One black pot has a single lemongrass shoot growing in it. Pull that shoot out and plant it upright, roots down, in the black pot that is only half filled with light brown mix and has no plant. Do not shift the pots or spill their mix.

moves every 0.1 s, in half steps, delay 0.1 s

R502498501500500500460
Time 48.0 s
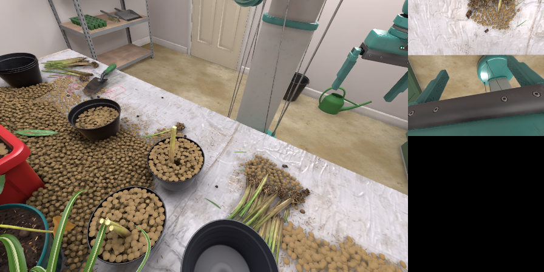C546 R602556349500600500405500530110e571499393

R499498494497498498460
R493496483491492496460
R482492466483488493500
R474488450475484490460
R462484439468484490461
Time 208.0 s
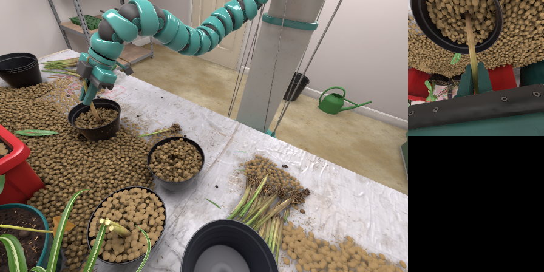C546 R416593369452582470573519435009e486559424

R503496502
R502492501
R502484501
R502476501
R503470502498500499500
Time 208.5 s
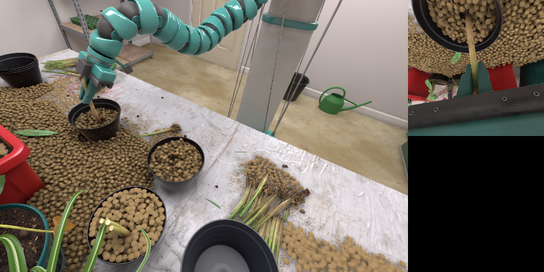C546 R416591369452582470574519435009e486558424

R501466506495500497500
R493470517486500493500
R486476527481500489500
R483482532480500486500
R484490530484500489500
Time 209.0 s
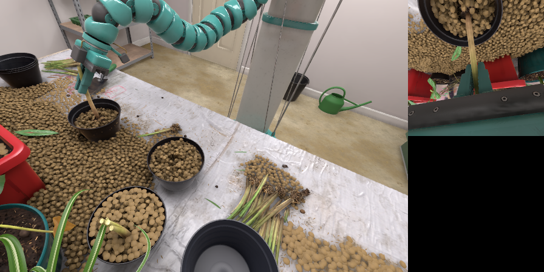C546 R414584374458582460574505433009e480556431

R490504518490500493500
R499516502
R508520496
R513520499
R512518508
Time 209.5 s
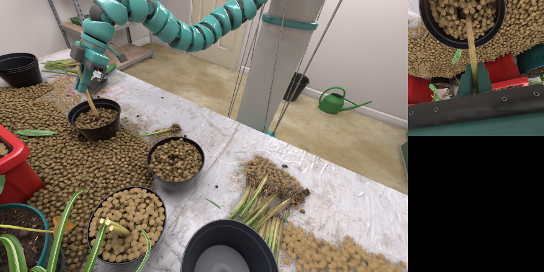C546 R413588376461581456574500433009e479559434

R504516515
R495512514
R487512508
R485512497
R491512489
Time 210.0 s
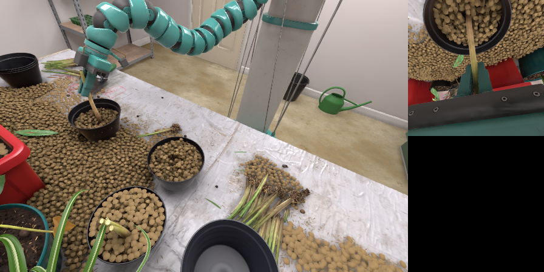C546 R411592377461581456574500433009e478562435

R505510486
R512510489
R517510497
R517512504
R509510508
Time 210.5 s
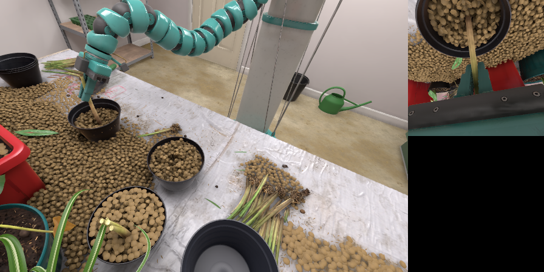C546 R413595376460581457574501433009e480565433

R500510510
R497510505
R497508501
R498502499
R501496498
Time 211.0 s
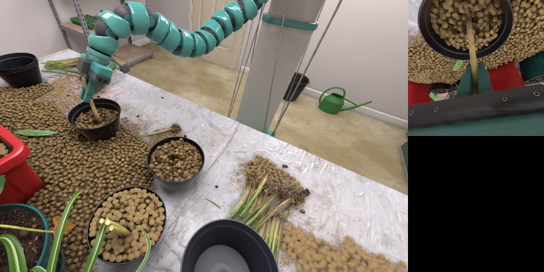C546 R412596376461581456574500433009e479565434

R503490499
R504484501
R503482502e495486507
R502484501e494486508
R502490501e494492505
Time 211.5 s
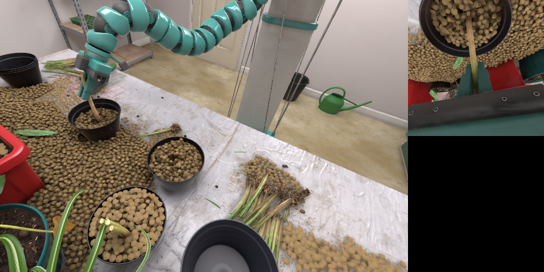C546 R412594376461581457574500433009e479563435

Re496496502
hold
R504496501
hold
hold
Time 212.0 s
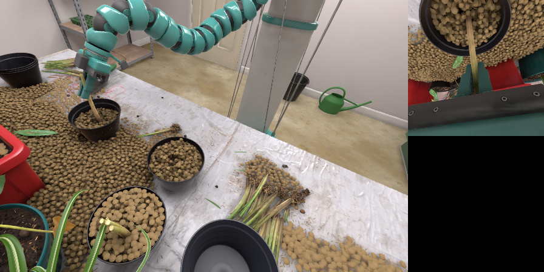C546 R412593376461581456574500433009e479562435

R502498501
hold
hold
hold
hold
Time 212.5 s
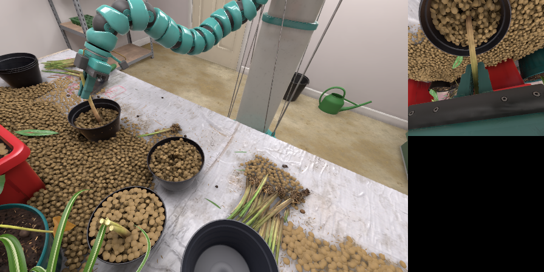C546 R412593376461581456574500433009e479562435

hold
hold
R502496501500500500540
R502496501500500500540
R503498502500500500540
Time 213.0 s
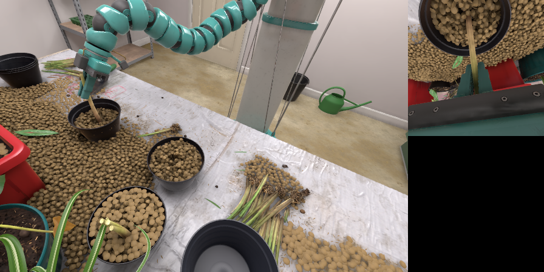C546 R412593376461581457574500433009e479562435

R503498502500500500540
R502496501499500502540
R502496501499500502540
R503498499500500500530
hold
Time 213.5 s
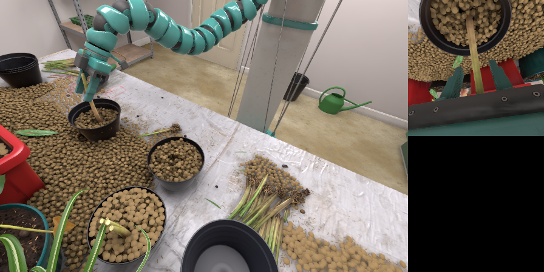C546 R412593376461581456574500433052e479562435

hold
hold
R503496502
R507490505
R512480511
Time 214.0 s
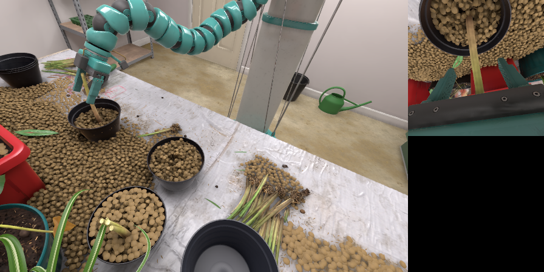C546 R412593377461581456574500433079e479562435

R519466518
R525450527
R531436533
R534432538e520466502
R534432535e522454508
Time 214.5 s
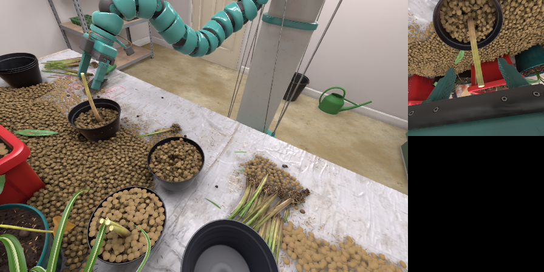C546 R419580384460581456574500433079e485558434

R531438533e520458506
R525452527
R519468518
R510482510
hold
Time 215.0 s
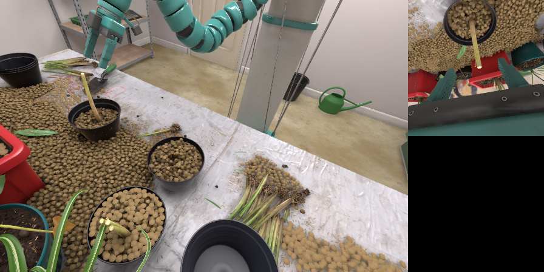C546 R424569389461581456574500433079e489551434

hold
hold
hold
hold
R504496501
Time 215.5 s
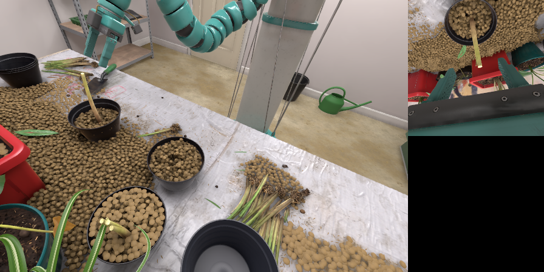C546 R424569390461581456574500433079e489551434

hold
hold
hold
hold
hold
hold
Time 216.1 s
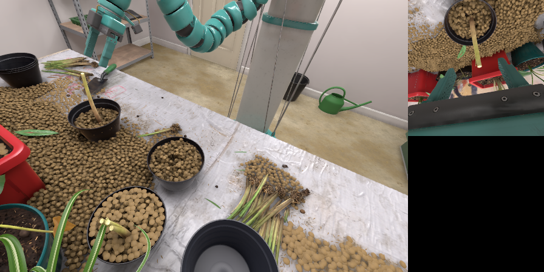C546 R424569389461581456574500433079e489551434

hold
hold
hold
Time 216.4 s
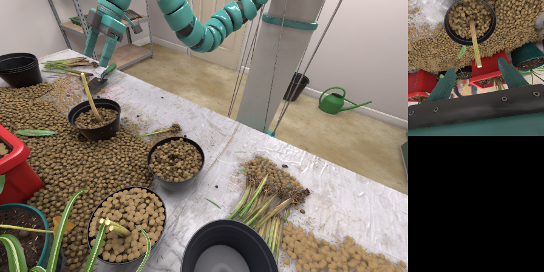C546 R424569389461581456574500433079e489551434

hold
hold
hold
hold
hold
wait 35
done
